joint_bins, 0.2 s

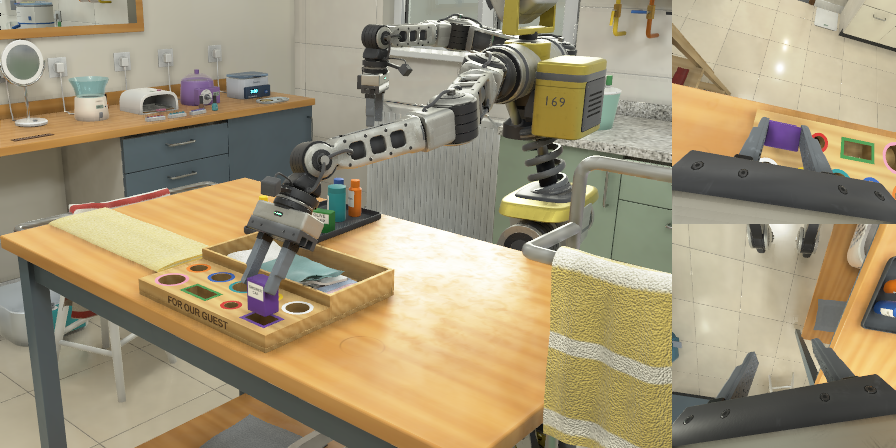R joints 100 10 -92 86 -80 90 -121, 429 25 183, 0 1 -100, -31 95 1, 75. L joints 107 111 -111 46 76 -50 -156, 93 888 92, 8 56 -82, 99 -14 0, 41. Torso joints 434. Base. Camera -644 1752 553, 54 -78 -31, -82 -57 1

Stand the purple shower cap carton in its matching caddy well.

128 128 128 128 128 128 128 174 130 127 125 126 129 129 127 91 128 128 128 128
